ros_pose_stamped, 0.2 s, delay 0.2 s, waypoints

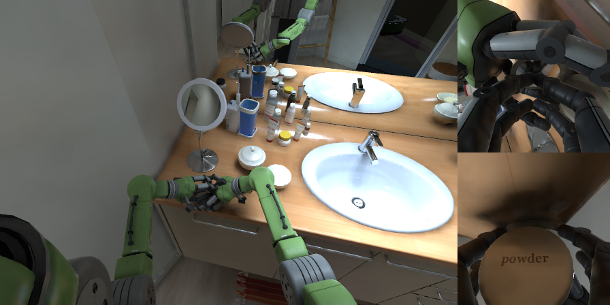R 524 208 901, -3 79 -61, -100 -4 0, 57, tips 18 -38 145, 18 36 147, -18 62 147, -18 -54 147. L 538 187 931, 53 -63 -57, -36 44 -82, 0, tips 18 6 147, 18 -6 147, -18 -7 146, -18 6 147. Camera 110 19 1641, 65 15 -74, 22 -97 0
right_pose: {position: {x: 0.5244, y: 0.2075, z: 0.9009}, orientation: {x: -0.647, y: 0.622, z: 0.317, w: 0.306}}
right_gripper: {position: 0.0573}
right_thumb: {thumb_x: 0.0179, thumb_y: -0.0375, thumb_z: 0.1450}
right_index: {index_x: 0.0184, index_y: 0.0357, index_z: 0.1469}
right_middle: {middle_x: -0.0184, middle_y: 0.0623, middle_z: 0.1470}
right_ring: {ring_x: -0.0184, ring_y: -0.0537, ring_z: 0.1468}
left_pose: {position: {x: 0.5383, y: 0.1871, z: 0.9313}, orientation: {x: -0.302, y: 0.833, z: -0.436, w: 0.160}}
left_gripper: {position: 0.0000}
left_thumb: {thumb_x: 0.0181, thumb_y: 0.0061, thumb_z: 0.1469}
left_index: {index_x: 0.0184, index_y: -0.0060, index_z: 0.1471}
left_middle: {middle_x: -0.0184, middle_y: -0.0067, middle_z: 0.1465}
left_ring: {ring_x: -0.0184, ring_y: 0.0057, ring_z: 0.1466}

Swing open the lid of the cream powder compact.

right_pose: {position: {x: 0.5240, y: 0.2079, z: 0.9014}, orientation: {x: -0.649, y: 0.623, z: 0.313, w: 0.305}}
right_gripper: {position: 0.0576}
right_thumb: {thumb_x: 0.0179, thumb_y: -0.0380, thumb_z: 0.1442}
right_index: {index_x: 0.0184, index_y: 0.0369, index_z: 0.1470}
right_ring: {ring_x: -0.0184, ring_y: -0.0537, ring_z: 0.1469}
left_pose: {position: {x: 0.5360, y: 0.1968, z: 0.9363}, orientation: {x: -0.302, y: 0.833, z: -0.436, w: 0.160}}
left_gripper: {position: 0.0298}
left_thumb: {thumb_x: 0.0181, thumb_y: 0.0331, thumb_z: 0.1488}
left_index: {index_x: 0.0184, index_y: -0.0321, index_z: 0.1489}
left_middle: {middle_x: -0.0184, middle_y: -0.0317, middle_z: 0.1485}
left_ring: {ring_x: -0.0184, ring_y: 0.0317, ring_z: 0.1487}
